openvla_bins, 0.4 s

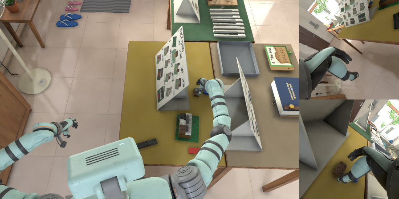R 288 -63 1413, -21 49 84, 8 -85 52, 62, tips 13 2 104, 18 76 105, 4 76 105. L -371 151 1140, 0 52 86, -40 79 -47, 39, tips 12 -13 104, 18 -65 105, 3 -65 105. Base. Camera 2014, 0 -52 -86

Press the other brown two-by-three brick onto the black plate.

128 128 130 128 127 126 194 128 128 128 128 128 128 128 128 128 128 128 128 128 128 128 124 128 128 128 128 128 128 128 128 128 128 128 128
